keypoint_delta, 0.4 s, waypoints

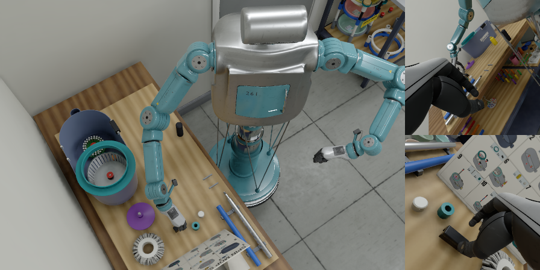R -126 1695 464, 0 100 0, 61 0 -79, 22, tips 14 21 124, 15 73 126, 6 44 74. L 455 1567 687, -34 94 -2, 94 34 8, 2, tips 15 -34 124, 16 -59 125, 6 -44 74. Base. Camera 1775, -1 89 46, 100 2 0

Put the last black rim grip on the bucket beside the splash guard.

R502544499502500498496500505t501502500i500498499m500500500 L500500500504502500496499499t500500500i500500500m500500500 B500500500
